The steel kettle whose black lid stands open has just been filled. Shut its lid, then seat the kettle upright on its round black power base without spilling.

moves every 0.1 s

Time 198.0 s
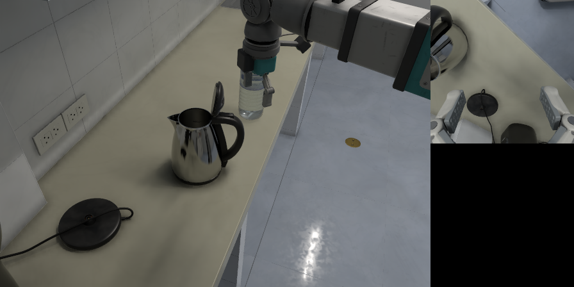C541 R524604408500600500540500408070e542555391

hold
R499500501499504501500
R498500502499509503500
R497500504498514504500
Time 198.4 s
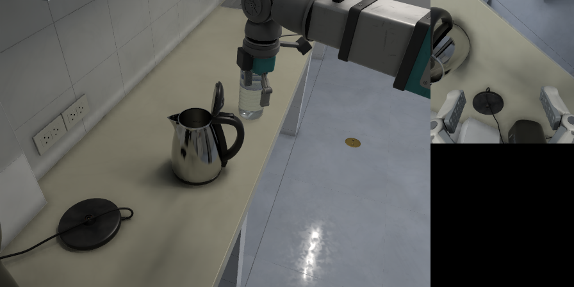C541 R523604408497600499532500405070e542555391

R497499504497518505500
R496499505495522506500
R495498507494526507500
R495498508493529508500
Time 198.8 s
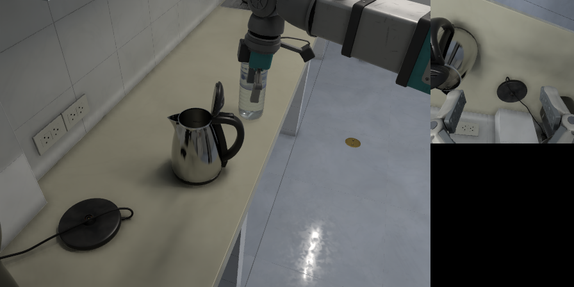C541 R521604411486599494496494400070e545555395

R494497509492531508500
R494495510490534508500
R494494512488537508500
R494493513485539509500
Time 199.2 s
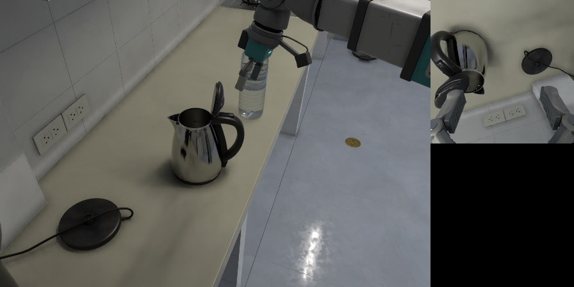C541 R519602415472596491454478414070e549555401

R494492514483540509500
R494490515481540509500
R495489517479541509500
R496488518477541508500
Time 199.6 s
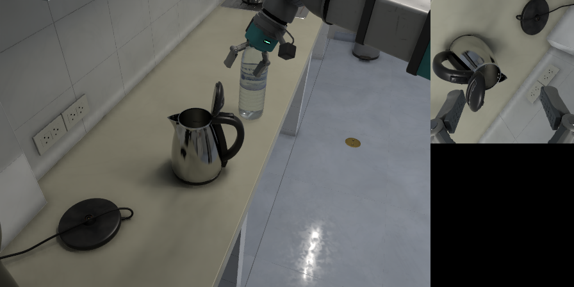C541 R516597423450586487418449473070e554555408

R497486519476540508500
R498485519474539509500
R499485519473537509500
R501485520473535509500
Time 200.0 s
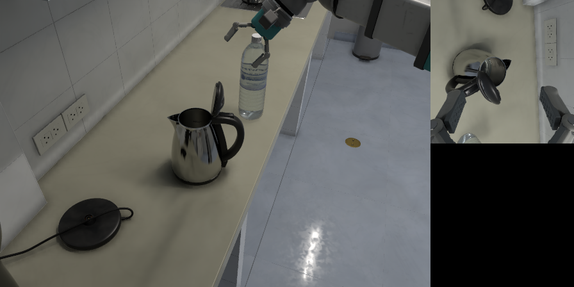C541 R516592430435575489427441534070e561555415

R501485520472533509500
R503485519472530509500
R503485519474527509500
R504486518475525508500
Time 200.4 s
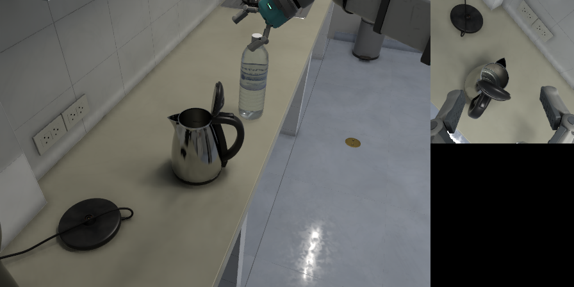C541 R517585440420560495466462586070e567555420

R504487516476522508500
R504488515479518508500
R504489513481516507500
R504491511484513506500
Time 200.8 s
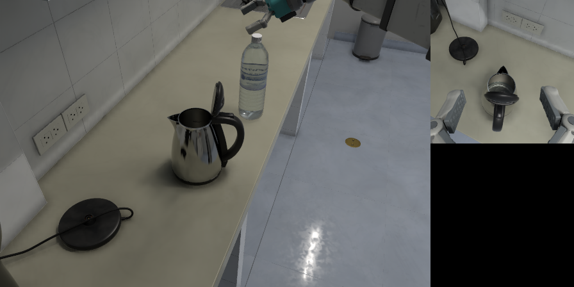C541 R519580446414550500494490599070e571555424

R504493509487510505500
R502495506492507503500
hold
hold
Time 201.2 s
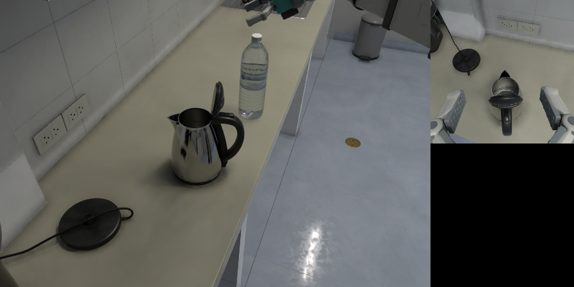C541 R519578448412547502502500600070e573555425

R500500500500500500500
hold
hold
R500501500
R500505500e500505501
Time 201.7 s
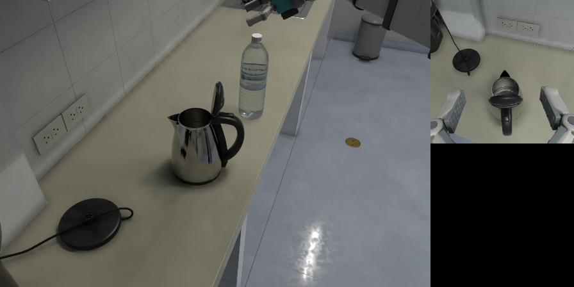C541 R520578448412547502502500600070e573555425

R500511500e500511500
R500516500e500517500
R500521500e499519500
R500525500e499522500
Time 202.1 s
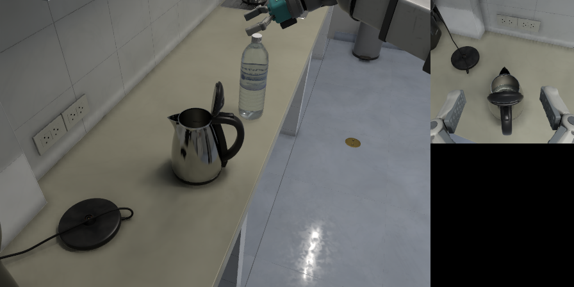C541 R520584448412547502502500600070e573562425

R499528500e498522500
R499527499e498522500
R500526499e499522500
R501525500e500522501
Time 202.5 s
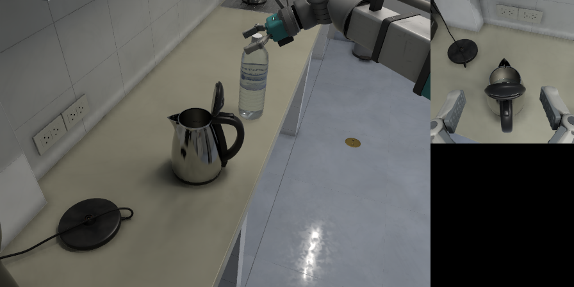C541 R519596448413549502502500600070e573572425

R500526500e500522501
R500525500e499522501
R500525500e500522501
R500524500e500522501
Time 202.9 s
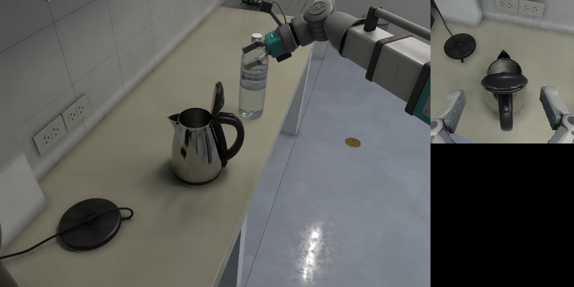C541 R520606448413549502502500600070e573582425

R500526500e499522501
R500525500e500522501
R500525500e500522501
R500524500e500522501
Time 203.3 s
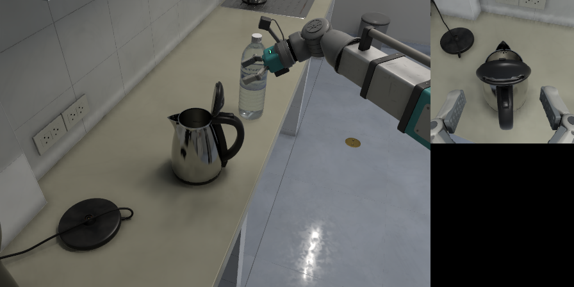C541 R520614448413549502502500600070e573592425

R500525500e500522501
R500525500e499522501
R500525500e500522501
R500522500e500522501
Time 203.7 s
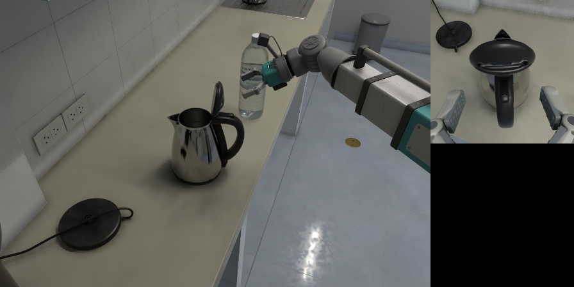C541 R520626448413549502502500600070e573602425

R500517500e501520500
R500511500e501513500
hold
hold
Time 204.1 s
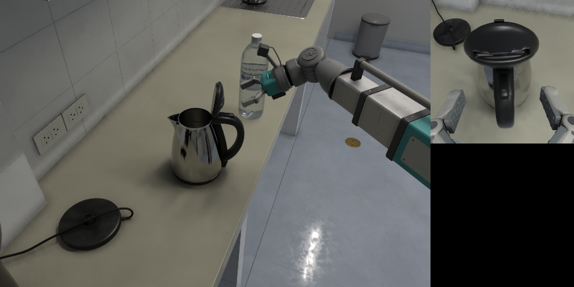C541 R520631448412547502502500600070e573608425

hold
hold
R497500500500500500460
R494500500500500500460
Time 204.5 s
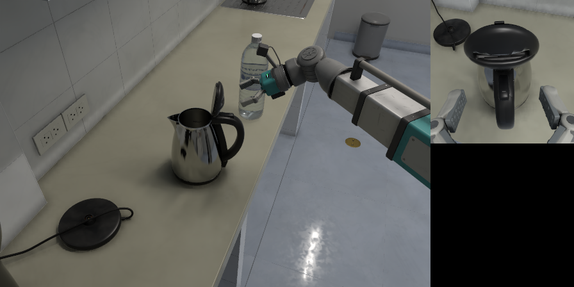C541 R519631448412547502502500600067e573608425

R491500500500500500460
R490500500500500500460
R489500501500500500460
R488500501500500500460
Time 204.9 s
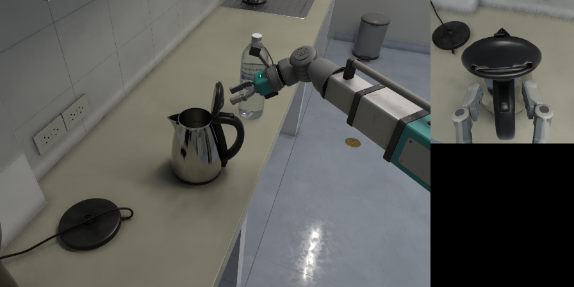C541 R514631448412547502502500600034e569608426

R487499500500500501461
R485498500
R482498500500500501500
R480498501500500501500
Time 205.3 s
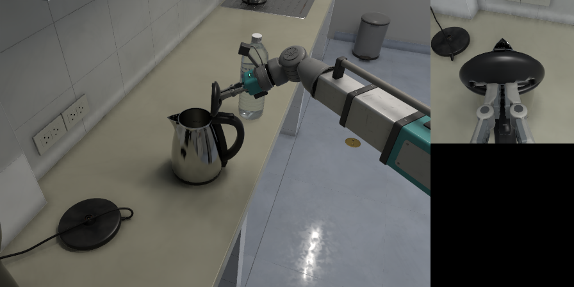C541 R508630449411546502502500600003e563608426

R477500501500500500500
R475504501500500497500
R474511501500500493500
R475516501500500490500
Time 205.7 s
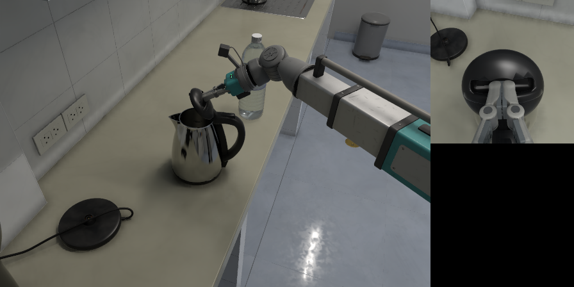C541 R497632449413550502502500600000e553608427

R479518501499500488500
R485516500499500488500
R491513500500500490500
R496510500500500492500
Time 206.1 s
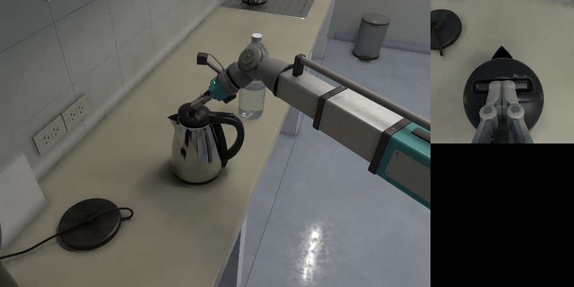C541 R489639449422563502502500600000e542608428

R500508500500500494500
R500505500500500496500
hold
hold
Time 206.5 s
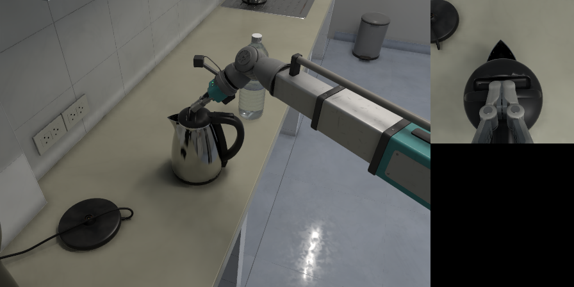C541 R489641449426567502503500600000e540608429

R499495498500499504540
R497489497500499509540
R491485492500498511540
R484485485500497511540
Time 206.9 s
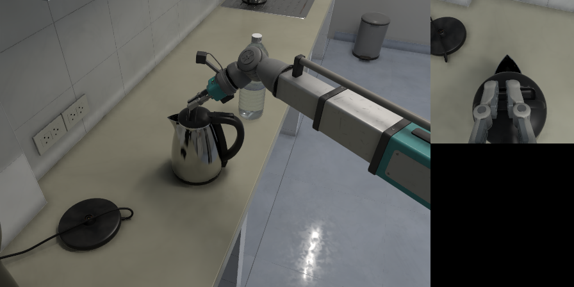C541 R486636446418558500500500600011e541608427

R474487478500495509540
R468490472500494507540
R463494469500493504540
R461496466500492503537
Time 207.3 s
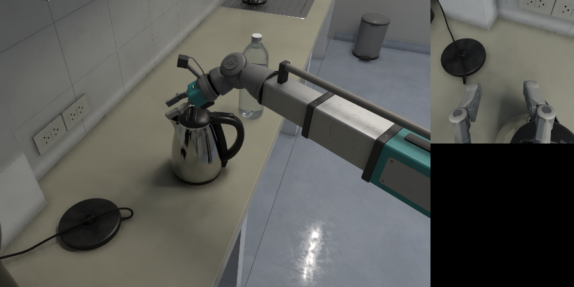C541 R472632434414551492491500600046e532608420

R460498465500492501500
R460501465500493500500
R460503466500493498500
R461504466500492497500
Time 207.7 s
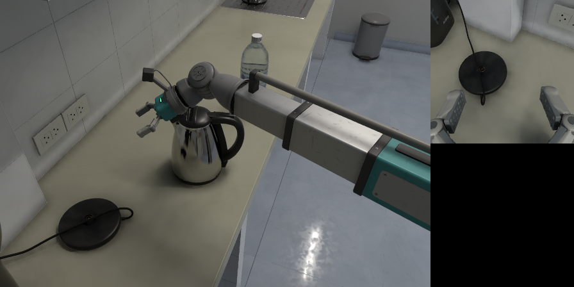C541 R454633419416552483480500598070e516608412

R461505466501492496500
R461505466501492495500
R462506468501492495500
R465506471501493496500
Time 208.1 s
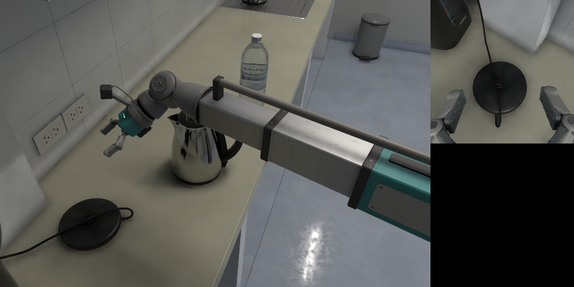C541 R437636404423558474468500595070e497608404

R474505477501495497500
R482503483501497498500
R492501492
R498500498500499499500
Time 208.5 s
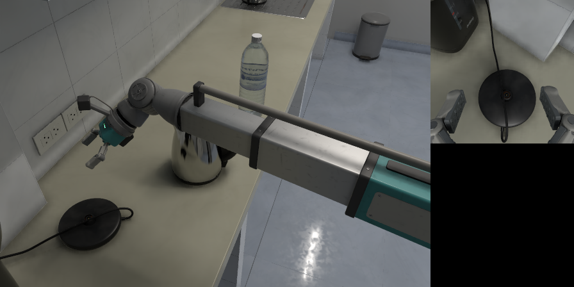C541 R431637398425560472465500593070e488608399

R500500500
hold
hold
R500502500
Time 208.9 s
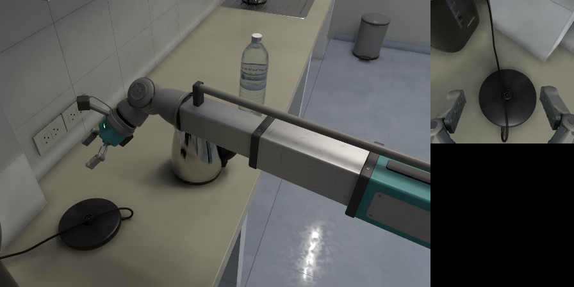C541 R431637398426560471464500593070e487608399

R500507500e501508500
R500513500e501514500
R500519500e500518500
R500524500e500521500
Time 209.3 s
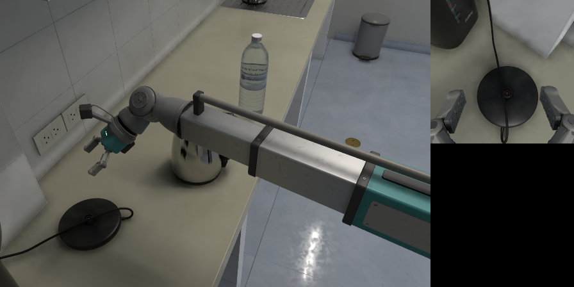C541 R431644398426561471464500593070e487613399

R500528500e498522500
R500527500e499522500
R500526500e500522500
R501525500e500522500
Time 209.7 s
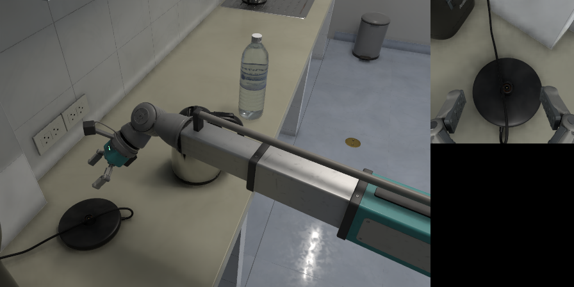C541 R431653398427562472464500593070e487623399

R500526500e500522500
R500525501e500522500
R500524500e500522500
R500525500e500522500
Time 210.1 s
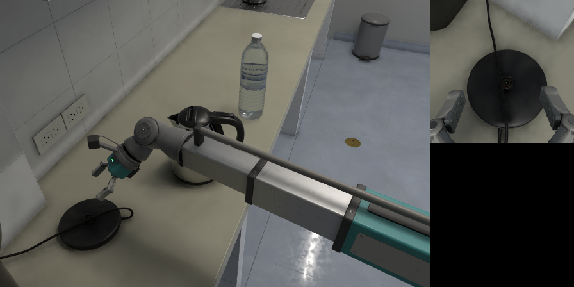C541 R431665398426562472464500593070e487633399

R500525500e500522500
R500525500e500522500
R501525500e500522500
R500526500e500522500
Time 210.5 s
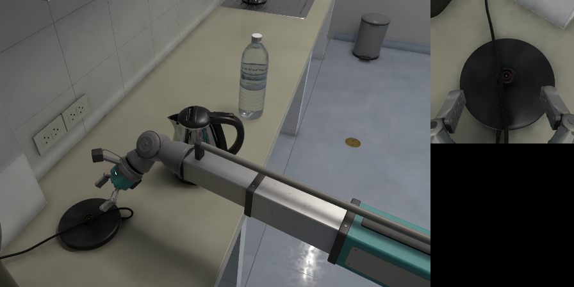C541 R431675398427562472464500593070e487643399

R500525500e500522500
R500525500e500522500
R500523500e501522500
R500518500e502522501
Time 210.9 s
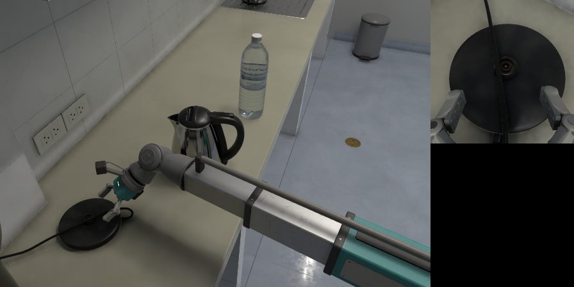C541 R431684398426561471464500593070e487653399

R500512500e502515501
R500505500e501506500
hold
hold
R501503500501497498460
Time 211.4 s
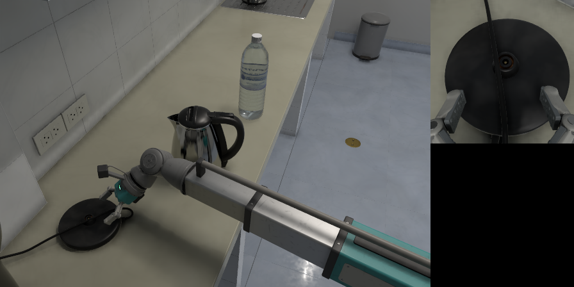C541 R431686398426560471464500593070e487657399

R501507499502495495460
R500506500501496496460
R500502500501499499460
R501500500500500500460
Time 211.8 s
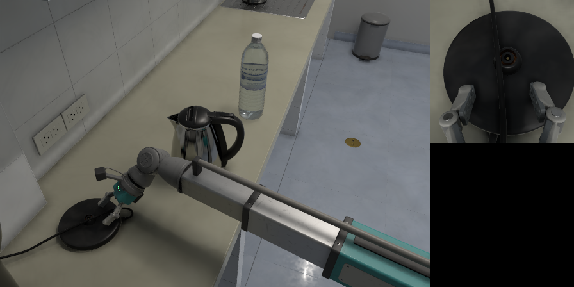C541 R431688398430564469460500591049e486657400

R500500499500500500460
R500500500500500500460
hold
hold
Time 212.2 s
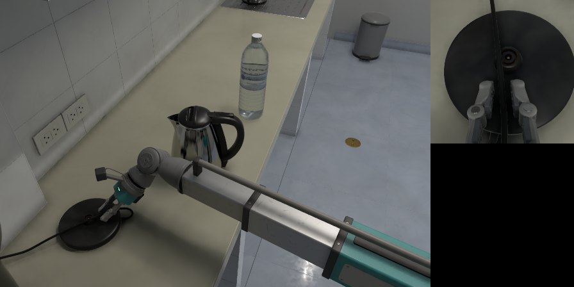C541 R431688398430564469460500591012e486657400

hold
hold
hold
R502499495500499501500
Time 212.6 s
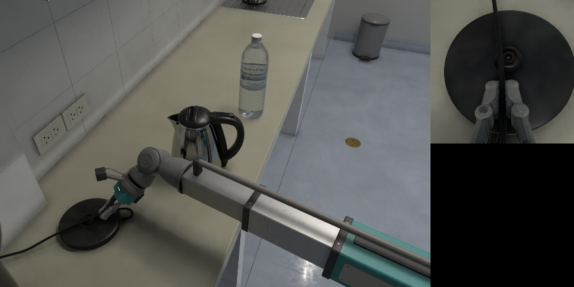C541 R431688398430564469460500591005e486657400

R504498490499498502500
R508497482499496502500
R511498477500494501500
R512500473500492500500
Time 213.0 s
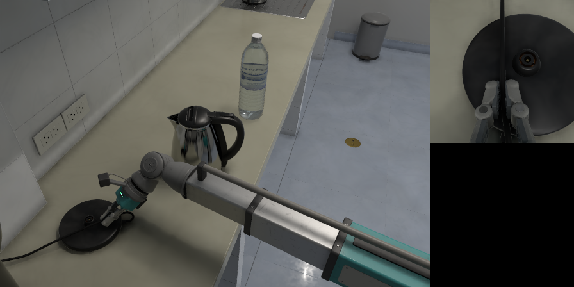C541 R434688391430563465454499589005e489657395

R511502471500491498500
R510504473502491497500
R508506477503491495500
R505509485504492494500
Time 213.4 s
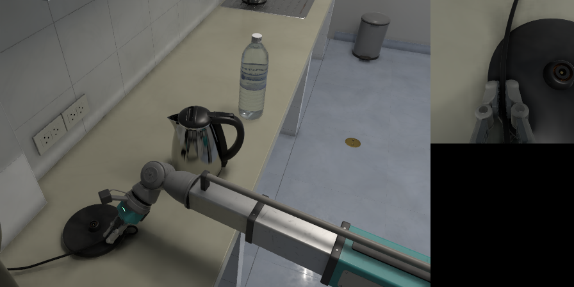C541 R438689380437565458444499583005e490657388

R502510491505495493500
R501512496505497493500
R500515497505498492500
R496504501500500500500
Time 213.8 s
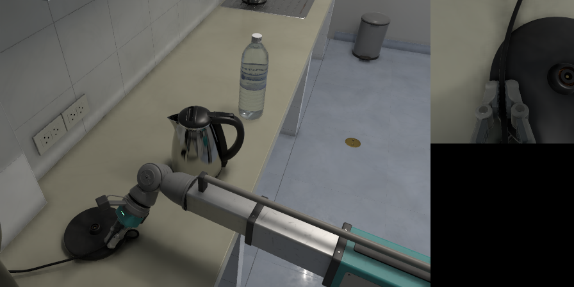C541 R439690378442569457440499580005e488657387

hold
hold
hold
hold
R496502500500500499500
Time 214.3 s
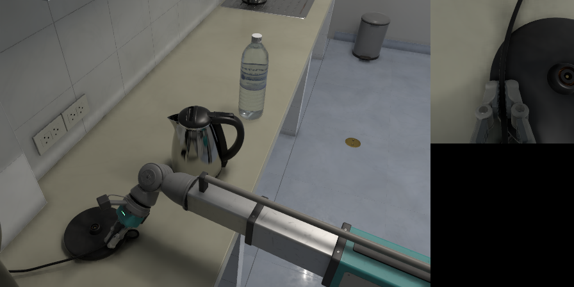C541 R439690378441568456440500580005e488657387

R496500500499501500540
R496499500499501501540
R497499500500500500540
R499500501500500500540
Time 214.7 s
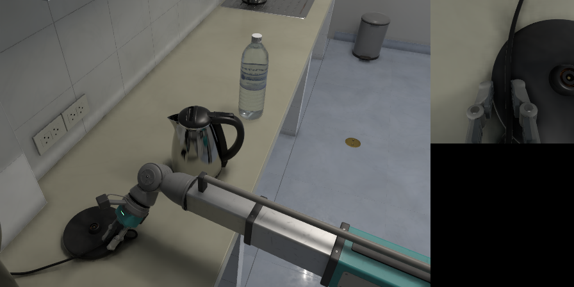C541 R439690378441568456440500580021e489657387

R499500501500500500540
R499499500500500500540
R500499500500500500535
hold
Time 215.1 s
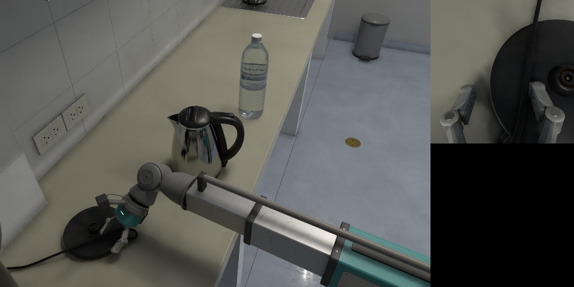C541 R438690378441567456440500580052e488657387

hold
hold
hold
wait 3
R498494501497502504500
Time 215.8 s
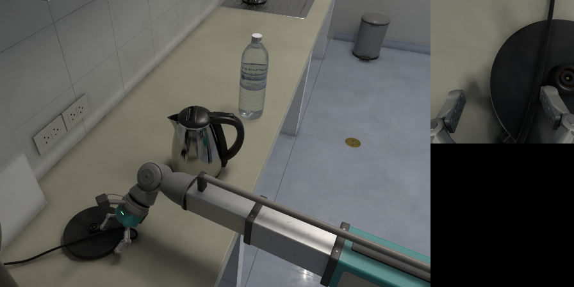C541 R438690378441567456440500580069e488657387

R496487503495503508500
R493486505494507509500
R488487507495512508460
R484492509497515505460
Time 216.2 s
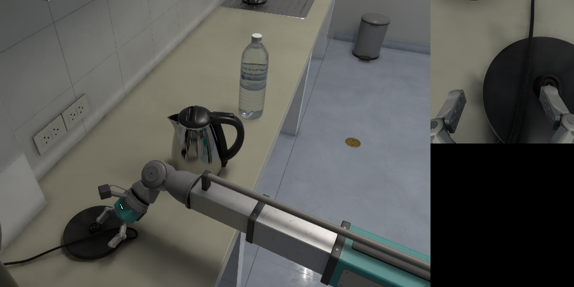C541 R435684380429556458449500586069e491657388

R481496511499516502460
R479499512500515501460
R479500512500515500460
R482501511501515499467
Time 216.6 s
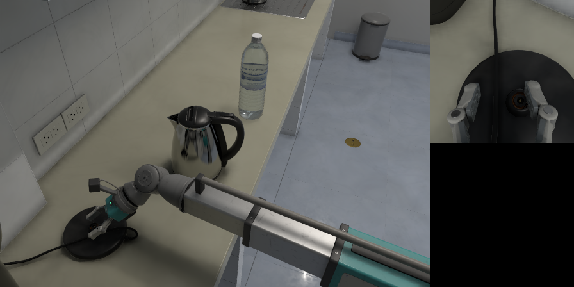C541 R426684385420555475470500596039e486657385

R485502509501513499500
R489502506500510498500
R493502504500507498500
R497501502
